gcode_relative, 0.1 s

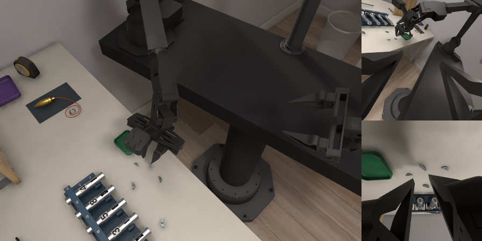R 450 -137 48, 40 -5 -92, -6 99 -8, 26. L 252 128 220, 20 -93 -32, -90 -30 31, 66. Camera 684 141 726, -46 -34 -82, -58 81 0

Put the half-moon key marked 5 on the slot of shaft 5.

T1 G91 G1 X-0.7 Y-0.7 Z-0.3 A1.5 B-1.2 C7.5 S26.2
